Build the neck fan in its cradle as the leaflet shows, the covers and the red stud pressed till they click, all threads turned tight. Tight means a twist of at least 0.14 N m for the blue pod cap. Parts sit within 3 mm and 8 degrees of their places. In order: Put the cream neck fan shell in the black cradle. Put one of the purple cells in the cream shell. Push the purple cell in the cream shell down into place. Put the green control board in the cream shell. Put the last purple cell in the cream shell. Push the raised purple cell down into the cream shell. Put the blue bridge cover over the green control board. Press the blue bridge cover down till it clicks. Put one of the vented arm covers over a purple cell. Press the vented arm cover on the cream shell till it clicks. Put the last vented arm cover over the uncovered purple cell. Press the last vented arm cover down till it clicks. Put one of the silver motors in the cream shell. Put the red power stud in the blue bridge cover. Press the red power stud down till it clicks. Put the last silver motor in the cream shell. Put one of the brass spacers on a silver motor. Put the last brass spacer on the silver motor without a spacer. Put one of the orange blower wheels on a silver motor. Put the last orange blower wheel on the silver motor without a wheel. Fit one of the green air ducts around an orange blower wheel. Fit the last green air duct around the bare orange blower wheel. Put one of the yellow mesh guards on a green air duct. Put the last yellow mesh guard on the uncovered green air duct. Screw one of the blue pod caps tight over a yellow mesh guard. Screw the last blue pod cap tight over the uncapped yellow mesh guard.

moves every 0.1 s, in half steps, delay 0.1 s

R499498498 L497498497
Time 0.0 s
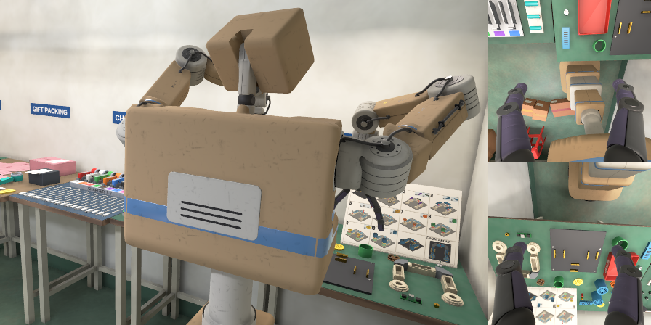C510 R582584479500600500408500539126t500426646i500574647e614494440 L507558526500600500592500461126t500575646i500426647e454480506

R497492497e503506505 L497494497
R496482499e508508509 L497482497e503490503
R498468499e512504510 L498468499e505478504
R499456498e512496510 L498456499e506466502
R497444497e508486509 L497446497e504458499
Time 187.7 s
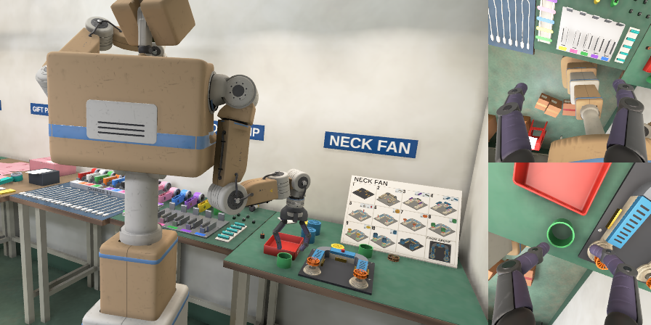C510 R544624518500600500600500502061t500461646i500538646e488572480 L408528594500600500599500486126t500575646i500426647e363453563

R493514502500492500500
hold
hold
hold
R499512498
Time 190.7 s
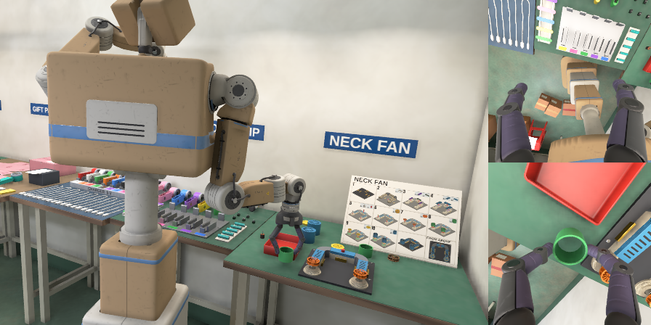C510 R542626519500600500599500511045t500470646i500531646e487571480 L408528594500600500599500486126t500575646i500426647e363453563

R573440462
R592458455
R599478453
R602490450
R602494448
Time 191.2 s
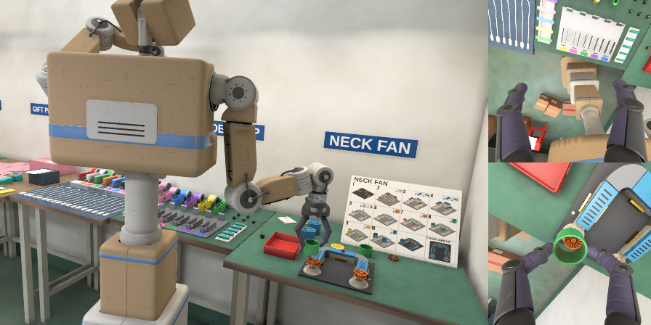C510 R564616509499600500599501511045t500470646i500531646e500572485 L409528594500600500599500486126t500575646i500426647e363453563

R602496448
R598496449
R595500450
R588504454
R563514468
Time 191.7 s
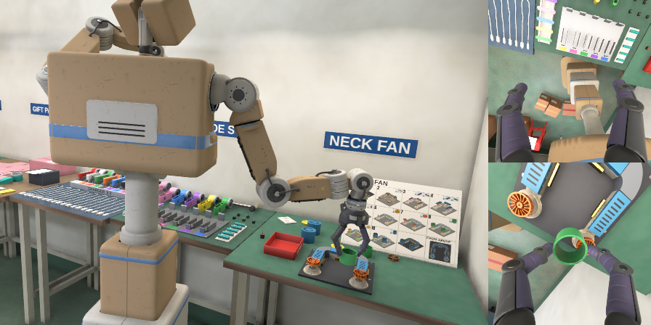C510 R591616495499600500599501511045t500470646i500531646e522567489 L409528594500600500599500486126t500575646i500426647e363453563

R532522482
R511518491
hold
hold
hold
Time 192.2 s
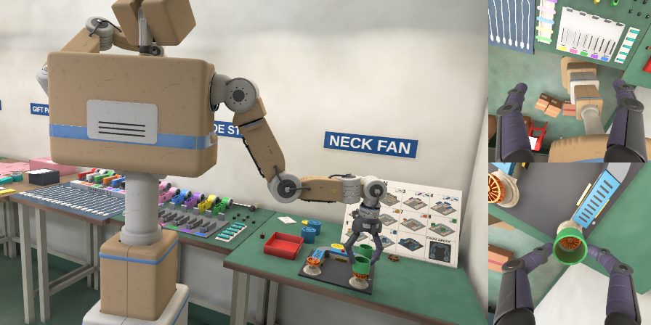C510 R597620492499600500599501511045t500470646i500531646e530563489 L408528594500600500599500486126t500575646i500426647e362453563

R499500498
R497504497
R497512497
R497522497
R498526499
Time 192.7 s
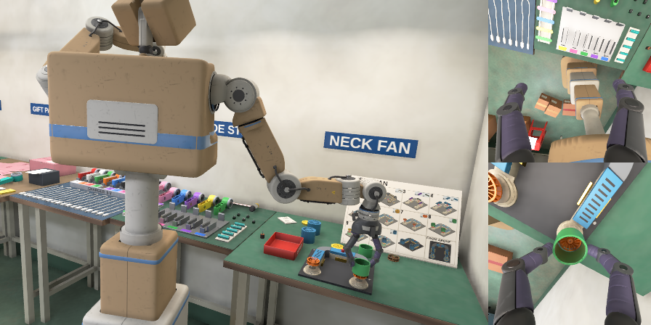C510 R597623492499600500599501511045t500470646i500531646e529563489 L409528594500600500599500486126t500575646i500426647e363453563

R498526499
R498524499
R496520499
R496510499
hold
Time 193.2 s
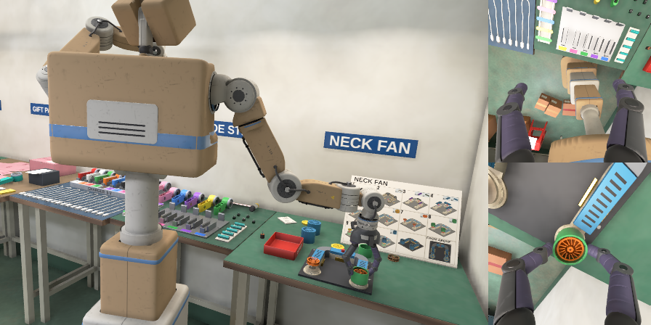C510 R597630492499600500599501511045t500470646i500531646e530563490 L409528594500600500599500486126t500575646i500426647e363453563

R499498498
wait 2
Rt500507499i500490498
Rt500502500i500496500
Rt500499500i500501500
Rt500497500i500503500
Rt500495500i500505500
R496498499t500494500i500506500
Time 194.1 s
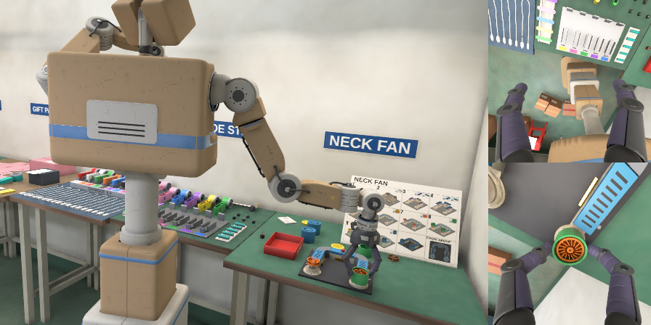C510 R597630492500600500599500511050t500467646i500533647e530562490 L409528594500600500599500486126t500575646i500426647e363453563

Rt500496500i500503500
hold
R499492498
R499478498
R496462501500498500500t500499500i500501500
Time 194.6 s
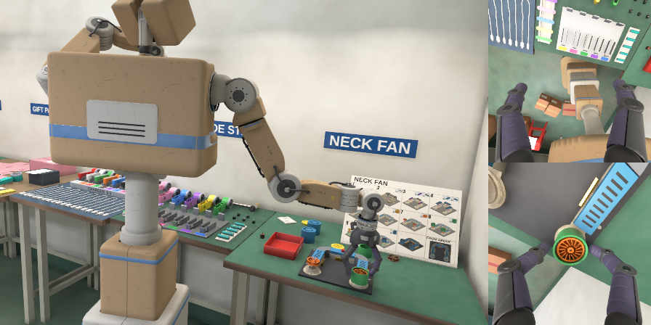C510 R597629492500600500599500511058t500462646i500537647e530563490 L409528594500600500599500486126t500575646i500426647e363453563

R483456522500492500500
R470458546500488500500t500499500
R458472567500484500500i500501500
R449488579502480501500
R444496586502478501500
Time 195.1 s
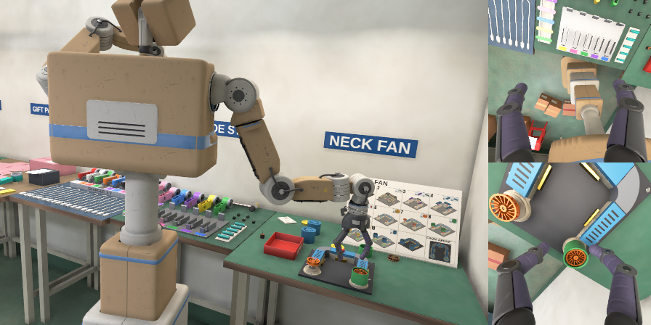C510 R591621503500600499598500521060t500461646i500538647e525565491 L408528594500600500599500486126t500575646i500426647e363453563

R447500583502480501500
R456508568502482501500
R467516551502486501500
R480510528
R491502510500498500500
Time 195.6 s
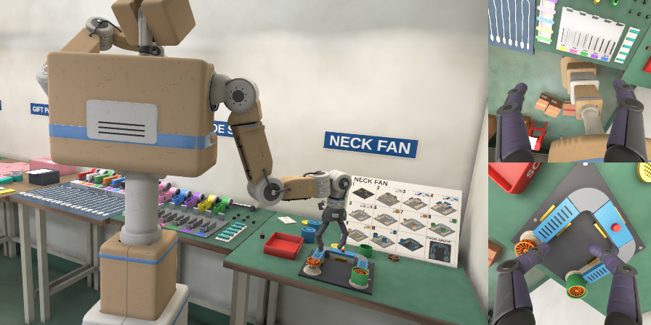C510 R580623521500600500593500536060t500461646i500538647e517568495 L409528594500600500599500486126t500575646i500426647e363453563

hold
hold
hold
B499498501
B496493502
B493488504
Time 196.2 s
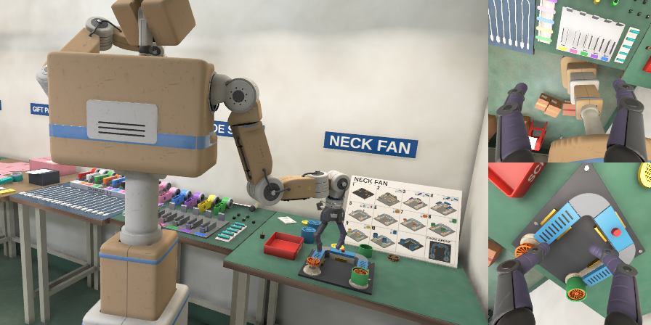C510 R579624522500600500593500537060t500461646i500538647e517568496 L409528594500600500599500486126t500575646i500426647e363453563

B491483506
B489478507
B486474508
B483470510
B481466512
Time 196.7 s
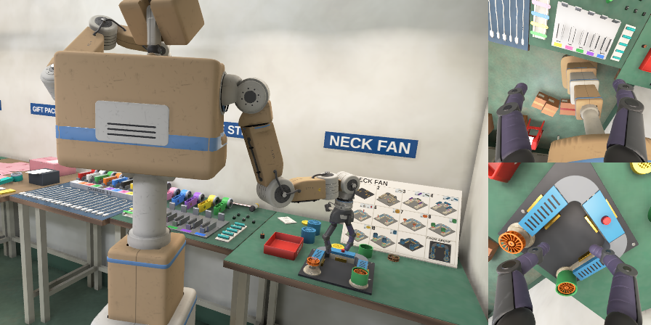C510 R588624519500600500592500539060t500461646i500538647e526568491 L415528587500600500599500488126t500575646i500426647e370453555

B480462513
B478458514
B476455515
B476454515
B475452515
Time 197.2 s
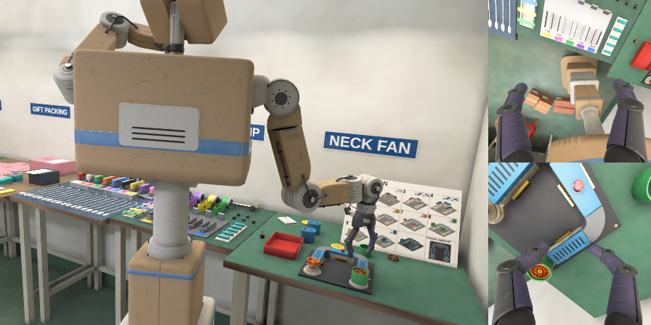C510 R606624513500600500590500543060t500461646i500538647e545568482 L430528572500600500600500493126t500575646i500426647e387453538

R496496499 B473449516
B473449517
B473449517
B473449517
B473449517
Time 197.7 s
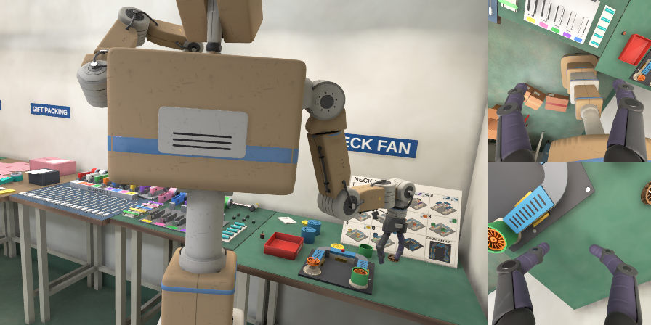C510 R629624507500600500587500549060t500461646i500538647e570568473 L450528555500600500600500499126t500575646i500426647e408453519

B474451516
B475453516
B476455515
B477457514
B479461513
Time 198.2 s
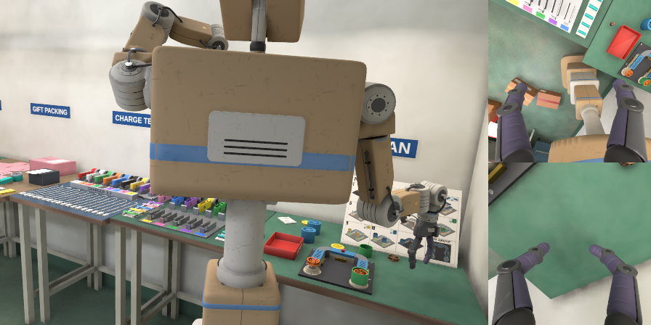C510 R651624502500600500584500554060t500461646i500538647e595568464 L470528540500600500600500505126t500575646i500426647e430453501

B481464512
B483467511
B485472509
B487477508
B490482506
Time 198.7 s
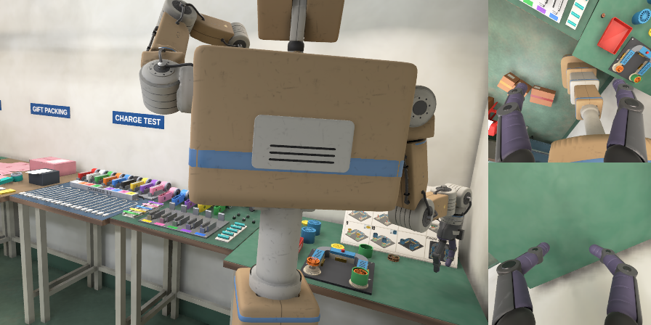C510 R667624500500600500582500557060t500461646i500538647e613568460 L484528530500600500600500509126t500575646i500426647e447453489

B493486505
B495491503
hold
hold
hold
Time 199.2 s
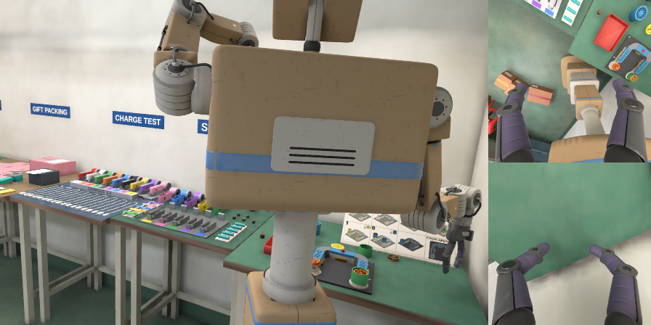C510 R674624499500600500581500559060t500461646i500538647e619568458 L490528526500600500599500511126t500575646i500426647e453453485

hold
hold
hold
hold
hold
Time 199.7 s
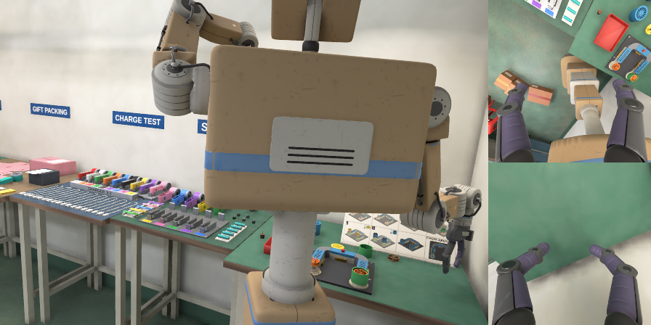C510 R674624499500600500581500559060t500461646i500538647e619568458 L490528526500600500599500511126t500575646i500426647e453453485

hold
R482486513500494500500
R466476532500488500500
R446480551500484500500
R431490566500482500500
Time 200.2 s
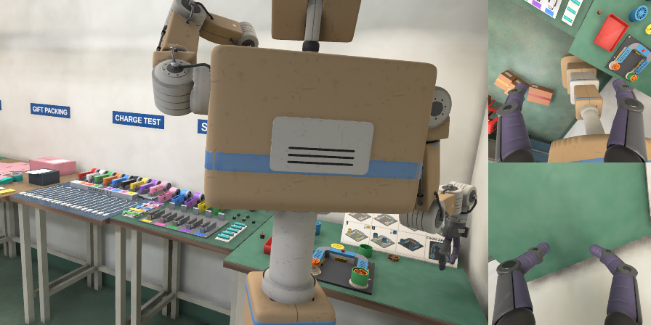C510 R670622502500600500578500562060t500461646i500538647e618568459 L490528526500600500599500511126t500575646i500426647e453453485

R426496570500480500500
R423498572502478501500
R423496572502478501500
R423496572502478501500
R425496572502478501500
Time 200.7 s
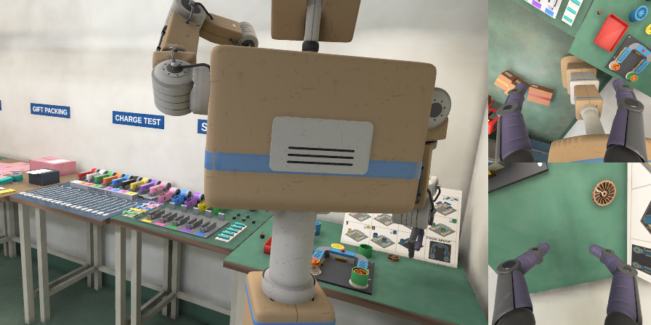C510 R651621521501600499566500575060t500461646i500538647e614568464 L490528526500600500599500511126t500575646i500426647e453453485

R425498572499478502500
R423498572499480502500
R426498570502480501500
R432508564502480501500
R440520556502482501500
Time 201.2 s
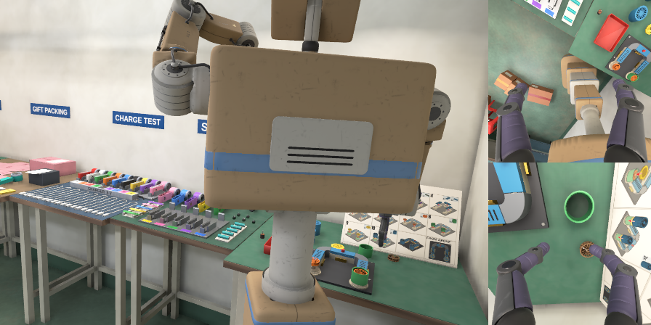C510 R632621541501600499550501587060t500461646i500538647e610563477 L490528526500600500599500511126t500575646i500426647e453453485

R461530535502486501500
R481530515502492501500
R494518500
hold
hold
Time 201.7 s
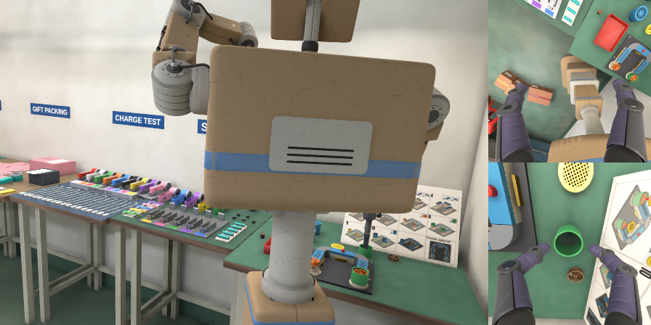C510 R623628550501600499540501592060t500461646i500538647e608559485 L490528526500600500599500511126t500575646i500426647e453453485

R499496498
hold
R499498498
R499510496
R500522494
R499524496
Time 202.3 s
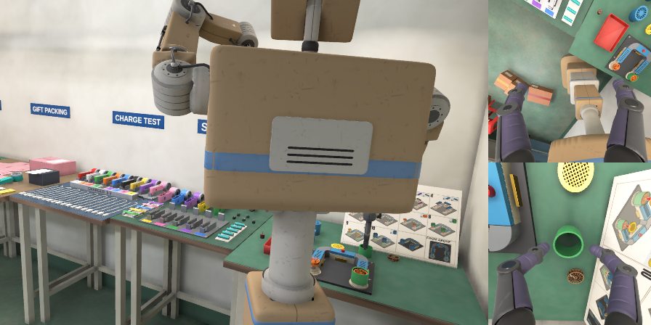C510 R623630550500600499540500591060t500461646i500538647e608559484 L490528526500600500599500511126t500575646i500426647e453453485

R499518496
R499508498
R499500498
hold
Rt500505500i500495500
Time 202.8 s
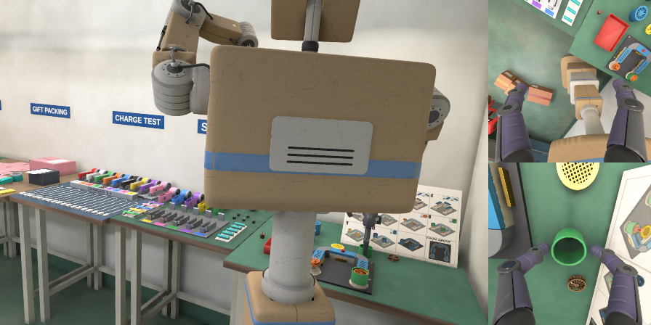C510 R624635550500600499540500591060t500461646i500538647e608559485 L490528526500600500599500511126t500575646i500426647e453453485

hold
Rt500505500i500495500
Rt500505500i500495500
Rt500503499
Rt500507498i500490498
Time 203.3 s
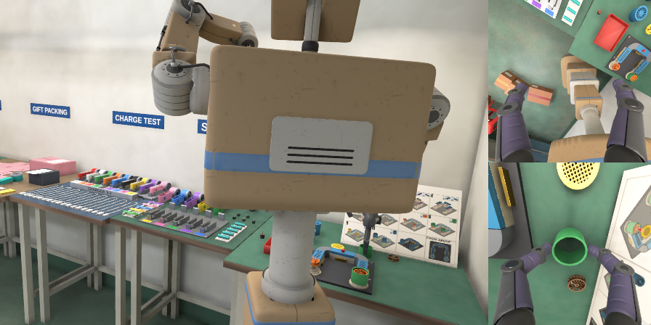C510 R624635550500600499540500591048t500468646i500533647e608559485 L490528526500600500599500511126t500575646i500426647e453453485

Rt500510497i500484496
Rt500511498i500483496
Rt500511498i500483496
hold
hold
R499482498500498500500
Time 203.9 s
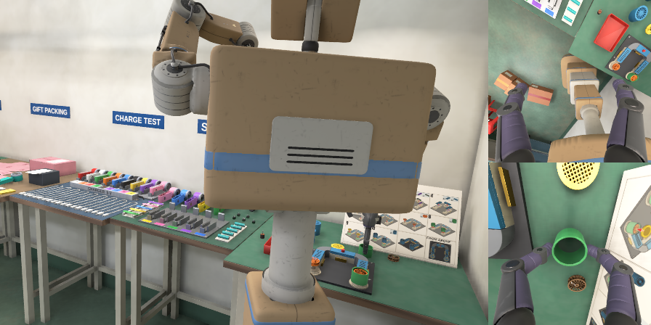C510 R624635550500600499540500591045t500469646i500531646e608559485 L490528526500600500599500511126t500575646i500426647e453453485

R497466497
R490448491500492500500
R480436484500484500500
R457432467500478500500
R433440450500474500500
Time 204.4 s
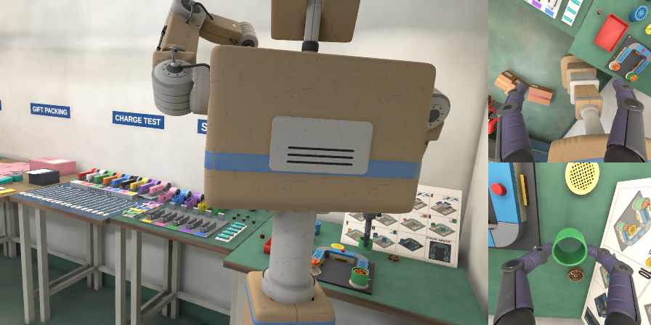C510 R622625549500600500535500594045t500469646i500531646e607561482 L490528526500600500599500511126t500575646i500426647e453453485

R416458439500472500500
R410478435498472499500
R405492432498472501500
R407498432498472501500
R407498432498472501500
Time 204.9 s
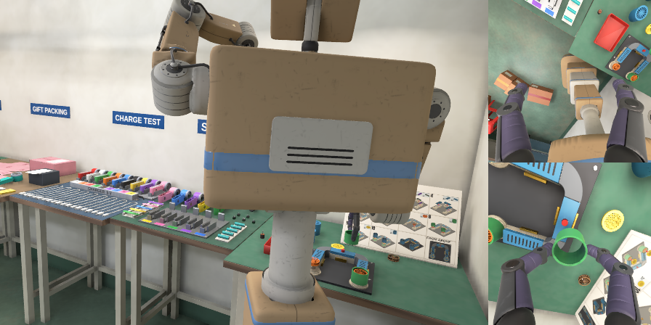C510 R601616534501600500511499599045t500469646i500531646e600569466 L490528526500600500599500511126t500575646i500426647e453453485

R407498432499474502500
R407498432499474502500
R407498432498472499500
R412502436498472499500
R421508442499476502500
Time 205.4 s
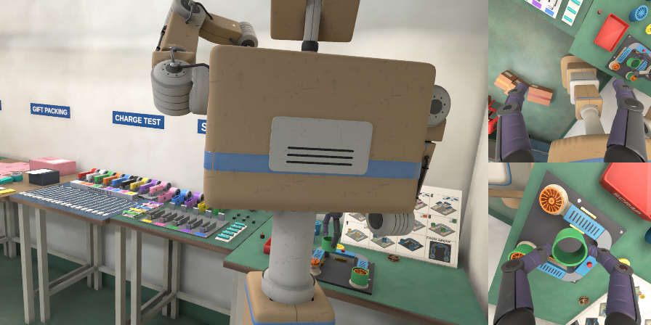C510 R576616516501600500486500599045t500469646i500531646e596572453 L490528526500600500599500511126t500575646i500426647e453453485

R443518459499484502500
R469524477499490502500
R488518490
R497506495499498502500
R501498498
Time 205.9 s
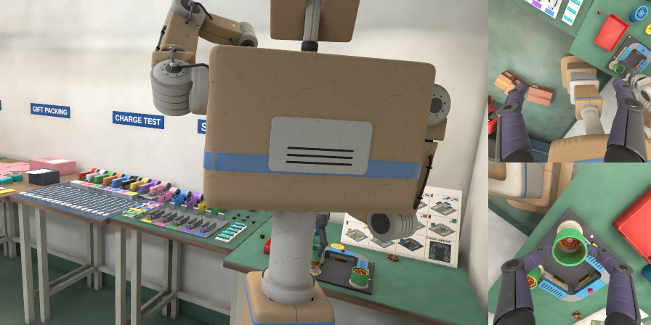C510 R563621508501600500472500596045t500469646i500531646e595572449 L490528526500600500599500511126t500575646i500426647e453453485

hold
hold
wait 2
R502498499
hold
hold
